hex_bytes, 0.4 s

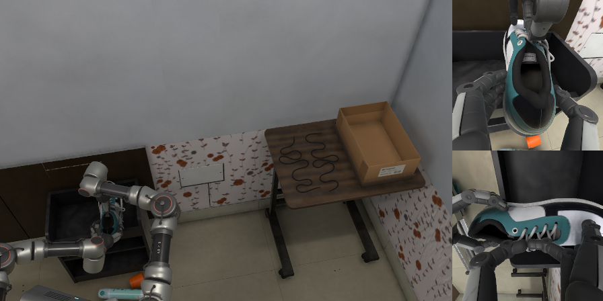R -540 1683 1085, 1 100 -3, -18 4 98, 0, tips 0 -9 128, 23 91 138, 0 6 131, -23 89 139. L -541 1742 1017, 1 43 90, 100 1 -2, 74, tips 0 48 145, 23 -41 147, 0 -43 146, -23 -48 147. Base. Camera 2212, -1 77 64, 100 2 0

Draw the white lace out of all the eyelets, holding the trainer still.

6CF7F6770800800800FFF8008287DF8007D88258007CD7DA8007E280F800800800800800800879800800800800800800800800800800800800800800800
